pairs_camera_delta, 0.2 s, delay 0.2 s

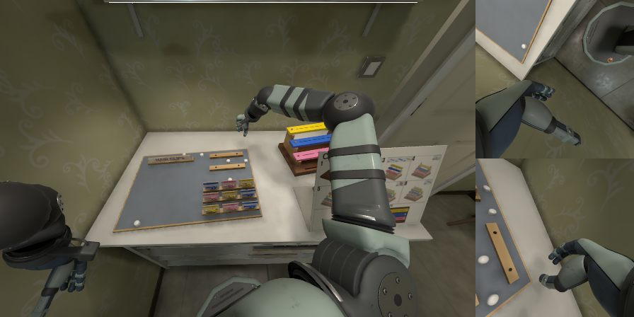R 22 -124 740, 0 68 73, -46 -65 61, 30, tips 13 18 104, 20 61 105, 6 61 105, -8 33 55. L -316 256 280, -9 98 -16, 27 -13 -95, 81, tips 13 10 103, 18 -89 104, 3 -90 105, -11 -90 102. Base. Head -26 47. Camera 606, 0 -68 -73

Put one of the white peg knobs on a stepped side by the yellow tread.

R: position x=-94 y=+31 z=+15 rotation rx=+0.2 ry=-2.4 rz=-3.0 grip=+1 thumb thumb_x=+0 thumb_y=-1 thumb_z=+0 index index_x=+0 index_y=+0 index_z=+0 middle middle_x=+0 middle_y=+1 middle_z=+0 ring ring_x=+0 ring_y=+0 ring_z=+0 | L: position x=+0 y=+0 z=+0 | base forward=+0 left=+0 turn_left=+0.0
